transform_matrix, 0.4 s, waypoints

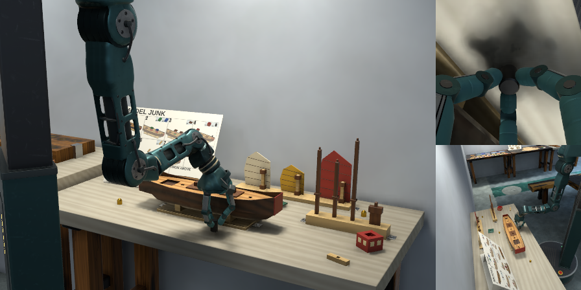R 400 134 775, 0 0 -100, -91 41 0, 17, tips 0 -16 152, 15 9 152, -15 8 152. Base. Camera -227 -1280 1377, 40 89 -24, 91 -41 0
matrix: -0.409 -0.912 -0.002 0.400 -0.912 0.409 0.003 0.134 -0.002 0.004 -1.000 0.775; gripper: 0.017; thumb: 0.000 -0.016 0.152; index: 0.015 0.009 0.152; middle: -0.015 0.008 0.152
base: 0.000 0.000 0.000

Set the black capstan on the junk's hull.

matrix: -0.522 -0.853 0.000 0.410 -0.853 0.522 0.004 0.132 -0.003 0.002 -1.000 0.840; gripper: 0.002; thumb: 0.000 -0.009 0.149; index: 0.006 0.004 0.147; middle: -0.006 0.003 0.147
